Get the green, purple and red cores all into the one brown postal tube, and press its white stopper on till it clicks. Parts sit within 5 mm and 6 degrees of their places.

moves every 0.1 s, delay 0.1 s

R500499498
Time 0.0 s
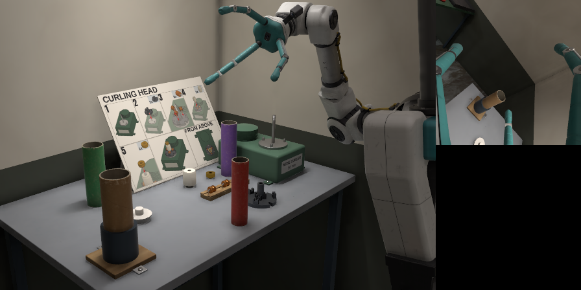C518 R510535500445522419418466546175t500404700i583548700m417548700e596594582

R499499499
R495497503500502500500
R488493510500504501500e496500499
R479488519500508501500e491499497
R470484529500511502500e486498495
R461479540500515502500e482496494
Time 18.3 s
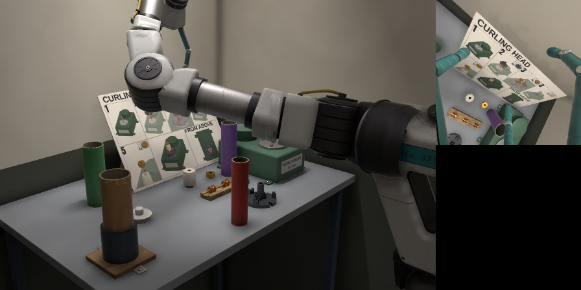C518 R453555593463585538556488582144t500422700i569539700m432539700e469543491

R464514453484496504500t500511500i490495500m510495500e508453459
R465513453484496503500t500511500i490495500m510495500e507470471
R464515455484496503500t500511500i490494500m510494500e508475477
R464517455484496504500t500511500i491494500m510494500e506483481
R464518455484496505500t500511500i490494500m510494500e504489485
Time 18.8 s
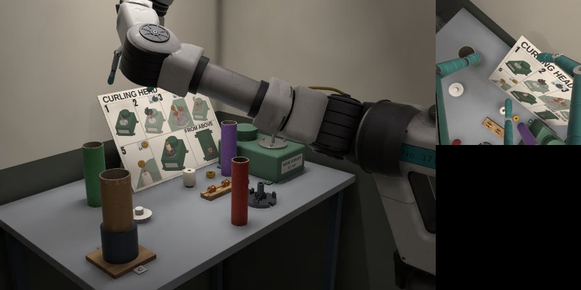C518 R436562572457589515551511585107t500441700i552530700m448530700e472527476

R466521456484496505500t500511500i490494500m510494500e501497490
R468526459484496504500t500505500i490494500m509495500e500500493
R473532465485496504500t500510499i487493499m513493499e498505497
R479534473487496504500t500502500i499500500m501499500
R488532483489497503500t500507499i493496499m507496499
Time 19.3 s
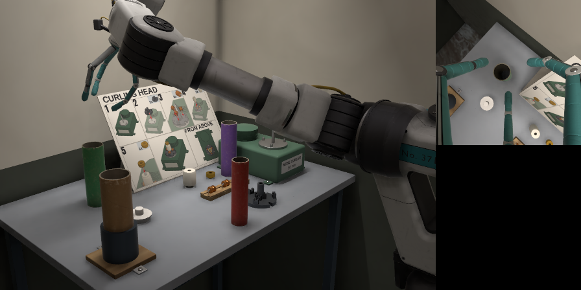C518 R421573553451587493545533583069t500457699i535520699m465520699e472526471

R495525492492498503500t500499500i503501500m497502500
R499515497i502501500
R501506499
hold
hold
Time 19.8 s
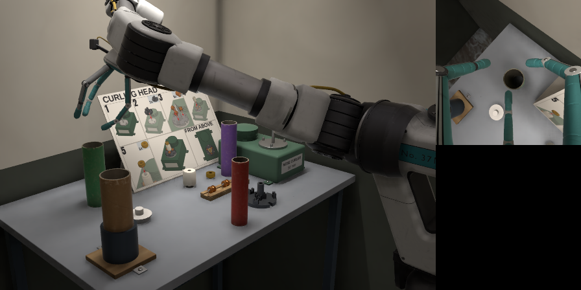C518 R419581550449584484542541581074t500456699i537521699m463522699e471528472

R501504500502500492500t500503500i498499500m502498500
R499510499505500485500t500506499i493496499m507496499
R497516498507500479500t500502500i498499500m501499500
R496518497508500477500m499500501
R497519498507500477500m498501501
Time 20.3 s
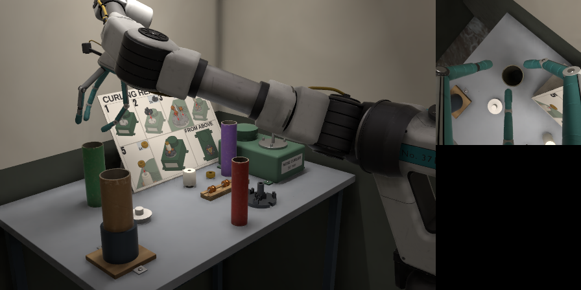C518 R419586549464592488548529583066t500460699i534519699m466520699e469535472

R497520498507500477500
R497522498507500477500
R497522499507500478500
R499520499505500484500
R500516500503500492500
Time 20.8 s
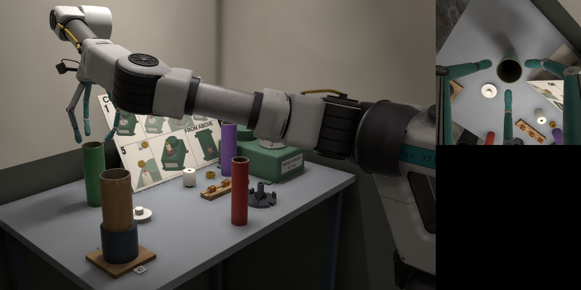C518 R419596549496600498553504584068t500459699i535520699m464520700e466546476

R502512500
R502507500
R502503499
hold
hold
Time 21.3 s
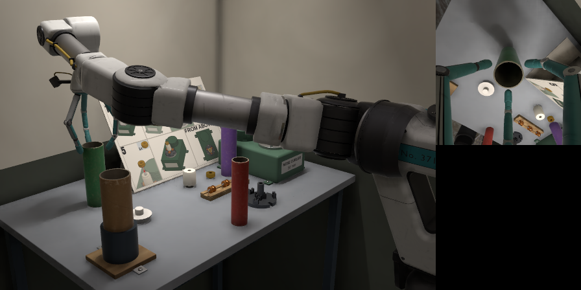C518 R419600550501600500554500584068t500459699i535520699m464520700e465549475

R502499500
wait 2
Rt500505500i495497500m505497500
Rt500511500i491495500m510495500
Rt500504500i495497500m505497499
Rt500501500i499500500m501499500
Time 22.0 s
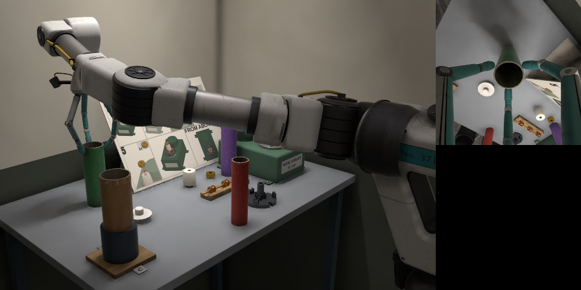C518 R419600550501600500554500584054t500467699i529517699m471517700e465549475

Rt500503499i496498499m505497499
Rt500510498i489494497m512494497
Rt500514497i483490495m518490495
Rt500514497i482490495m518489495
R502490500
R502475499
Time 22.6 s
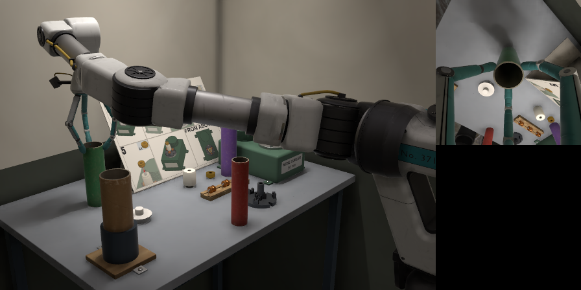C518 R419600550501600500554500584050t500469699i527516699m473516699e465549475

R503457498i483490496e506470512
R504442496e511459512
R506434492e514452510
R509431488e516453507
R512433482e518453501
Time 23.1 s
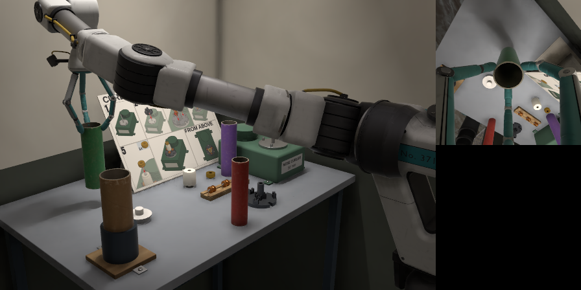C518 R420581548500600500554500584049t500469699i527516699m473515699e470532477

R515436475500500502500e520453490
R519441467500500503500e523453478
R523447460500500504500e525457466
R527455453501500504500e527461456
R529463448501500503500e528468451
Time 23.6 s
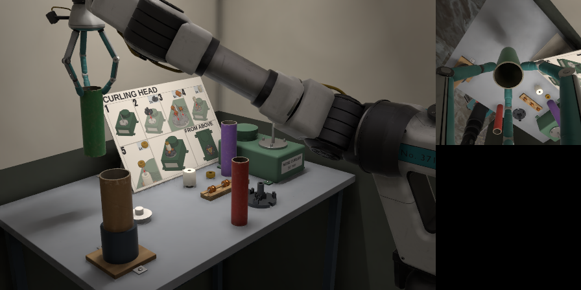C518 R426556536497600500554502584049t500469699i527516699m473515699e480512464

R531471444500500503500e528477446
R533478441500500503500e532479445
R534486440500500503500e534486441
R534491439500500504500e534493441
R534495438500500503500e532502441
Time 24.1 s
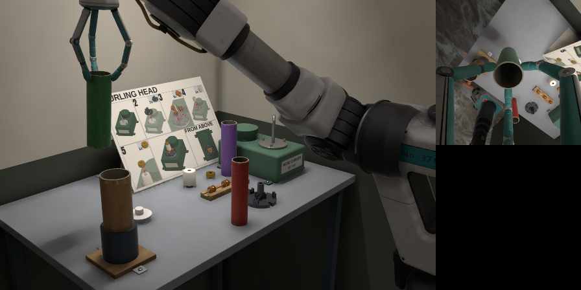C518 R438546512491600500553505584049t500469699i527516699m473515699e495503438

R534498438500500503500e532508442
R533499440500500503500e532511446
R531499444500500503500e532512452
R526501453e527512462
R520503465
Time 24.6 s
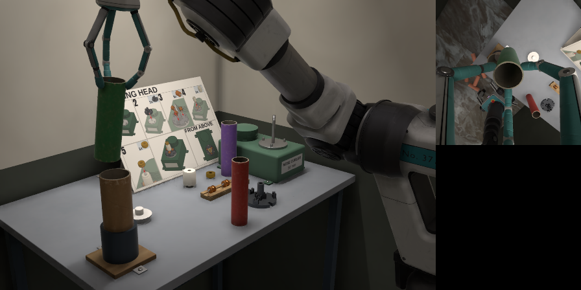C518 R450546486485599501553507584049t500469699i527516699m473515699e510506414

R513504478
R507502490499500500500
hold
hold
R502499500
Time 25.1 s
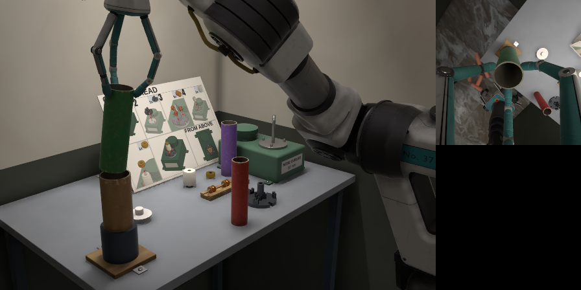C518 R454547479485599501553508584049t500469699i527516699m473515699e513508410

hold
R502500500
R502505500
R502510499
R504510499
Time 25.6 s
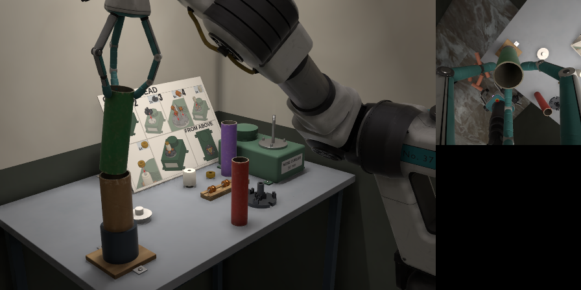C518 R454549479485599500553508584049t500469699i527516699m473515699e513509409

R506506499
R507502500501500499500
R504501500500500498500
R497502500500500495500
R491503501500500493500
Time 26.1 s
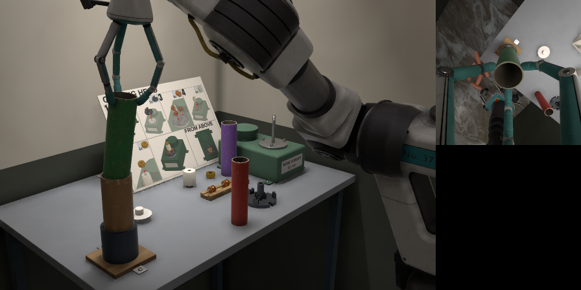C518 R455551478487599501553506584049t500469699i527516699m473515699e513510408

R486504501500500492500e479502515
R483507501499500491500e482498517
R485514501499500492500e487496515
R488524501499500494500e488502509
R493538500e489511500
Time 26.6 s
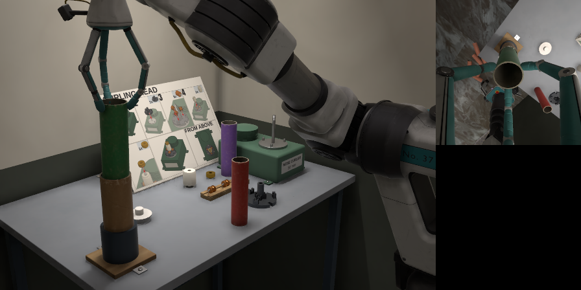C518 R449557479499600500554501584049t500469699i527516699m473515699e507510414

R498549499500500499500e490521491
R501557499e490527487
R502558500e491527487
R502553500
R502545500
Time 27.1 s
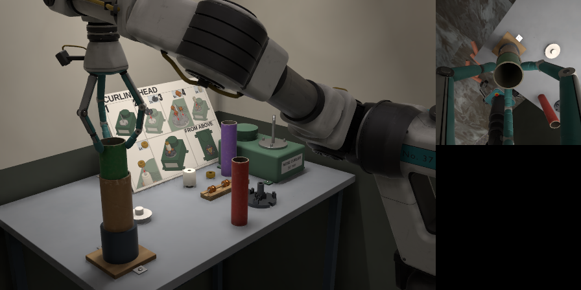C518 R448579479500600500554500584049t500469699i527516699m473515699e504519409

R502532500
R502521500
R502510500
hold
hold
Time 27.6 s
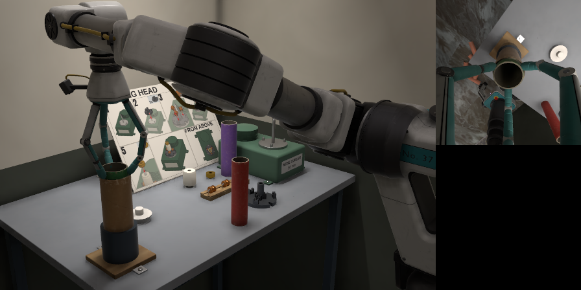C518 R448589479500600500554500584049t500469699i527516699m473515699e502524407

hold
Rt500506499i491495498m509495498
Rt500499500i500500501m500500501
Ri501500500m499500500
Rt500499500i501501500m499501500
Rt500498500i501501499m499501499
Rt500497500i502501500m498501500
Rt500494500i505503500m495503500
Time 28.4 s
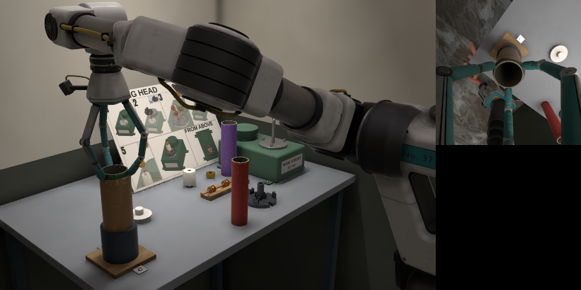C518 R448589479500600500554500584056t500465699i530518699m470517699e502524407

Ri505503500
hold
hold
R503491503
R506477509e498489509
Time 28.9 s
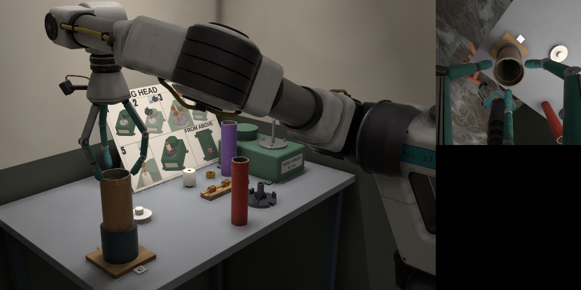C518 R448589479500600500554500584066t500461699i534520699m466520699e502524407

R512471522501500500500t500499500e496482516
R521475539e491481522
R528485552503500501500e488485523
R532494560505500502500e486490522
R534498562507500503500t500500501e486493521
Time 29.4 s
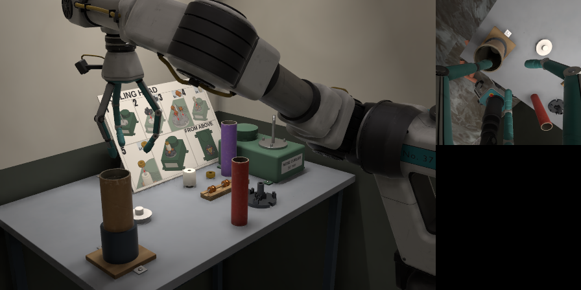C518 R456580495499600502554499584067t500460699i535520699m466520699e500516414

R534499562509500503500e486494521
R535499563509500503500e486493523
R534499562509500503500e485492527
R534500562509500503500e485491530
R534500562509500503500e485491531
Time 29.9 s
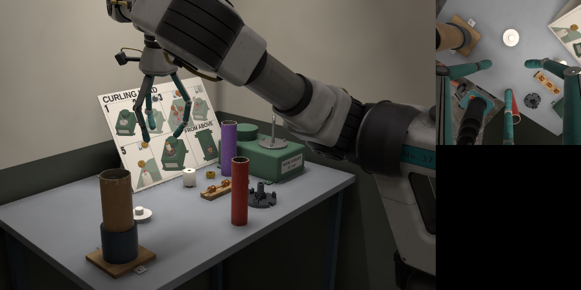C518 R470581522494599513554492584067t500460700i535520699m466520699e495512425

R535500563510500503500e486490534
R535500563510500503500e487489537
R534500562509500503500e488488540
R534500562509500503500e490487544
R534500562509500503500e492486546
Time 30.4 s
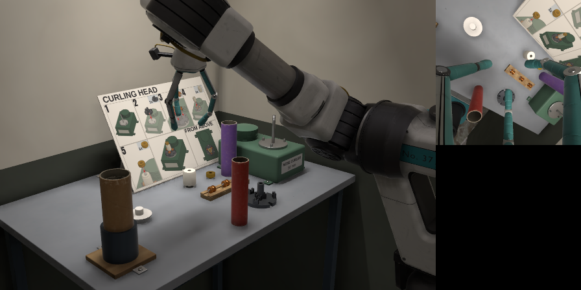C518 R483581549490596526554484582067t500460700i535520699m466520699e491505441

R534500562509500503500e495485549
R534500562509500503500e497485551
R534500563509501503500e500485553
R534501562509501503500e503486554
R534501562510500503500e507487556
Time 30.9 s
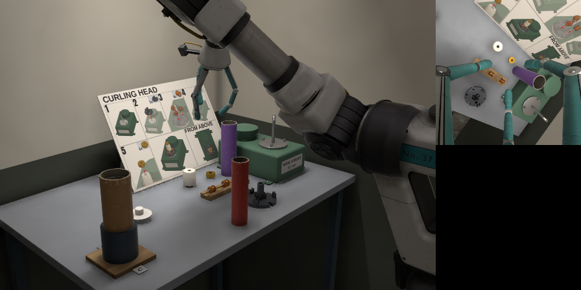C518 R497581576486592537555477580067t500460700i535520699m466520699e491498463

R534501561509500503500e507490555
R532500558509500503500e499502554
R528500549508500503500e491513548
R521500538506500502500e489516537
R514499524504500501500e493512525
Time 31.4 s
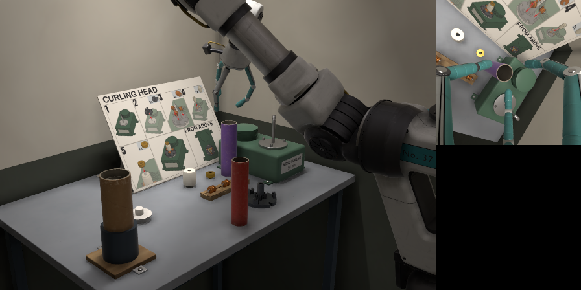C518 R509582600482587547556470577067t500460700i535520699m466520699e492497484

hold
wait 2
R502499500
hold
R502500500499500500500t500503500i498498500m502499500
R501505502493500498500t500504500i496497500m504497500
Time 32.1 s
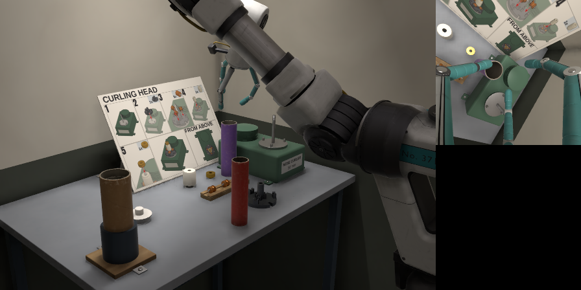C518 R510582603482586548556469576067t500460700i534520699m466520699e492498486

R500511503487500495500t500509498i490494498m510494498e488520528
R500516505481500493500t500500499i500500501m500500501e483531539
R500519505479500492500t500497501i503502501m497502501e482538544
R500520505478500492500t500496501e486541548
R501520505479500492500e489542547
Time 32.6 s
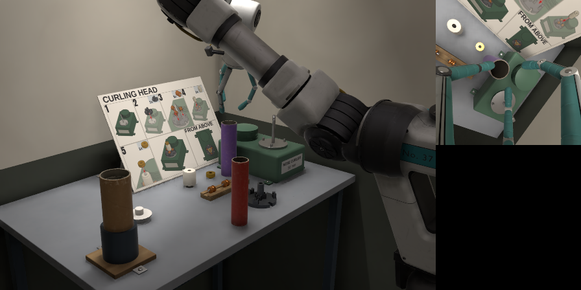C518 R510588603489595529554482582060t500463700i532518700m469518700e487509500

R500521504479500492500e493543548
R501522504480500492500e496543546
R501521502485500495500e497537535
R502517501e497527522
R502512499
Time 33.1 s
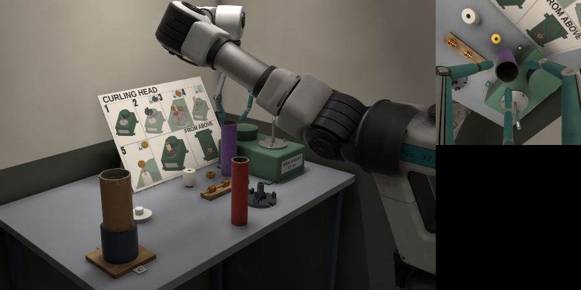C518 R510598603500600502554499584061t500463699i532519700m468518700e484524516

R502507499
hold
hold
R501500500
hold
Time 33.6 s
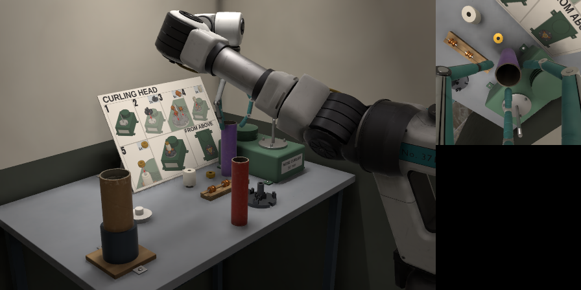C518 R510600603500600500554500584061t500463699i532519700m468518700e484526516

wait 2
Rt500505500i495497500m505497500
Rt500511500i490494500m509495500
Rt500503499i495497499m505497499
Rt500508498i490494497m511494497
Rt500513497i484491495m517490495
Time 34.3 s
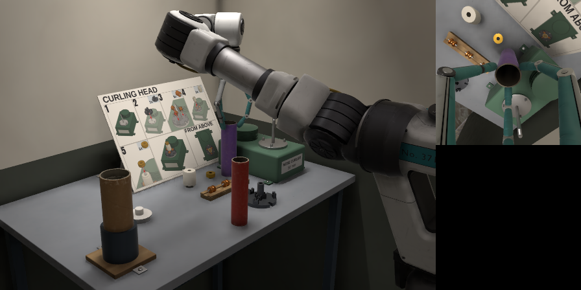C518 R510600603500600500554500584045t500470699i525514699m475514699e484526516

Rt500514497i483490495m518490495
R502490500
R502476500i483491495
R501458498
R500444496e508485499
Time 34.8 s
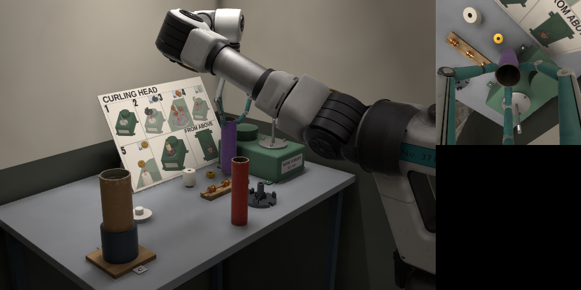C518 R510594603500600500554500584043t500472698i524514699m476514699e484524516

R498436492e509480496
R496433487e509478493
R495434481e507479489
R492436475e505479484
R488441467e502481477
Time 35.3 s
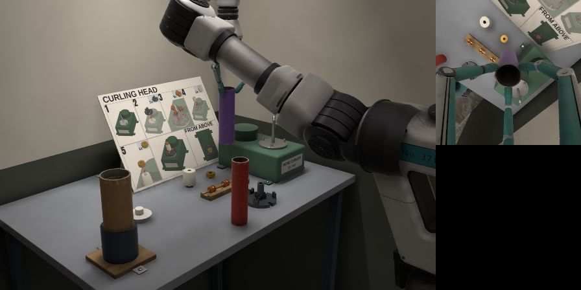C518 R508568597500600501554500584043t500472698i524514699m476514699e487515511

R484447460e498484471
R482455453e494488464
R479463447499500502500e495485456
R478472443e497483448
R477478440500500503500e502479440
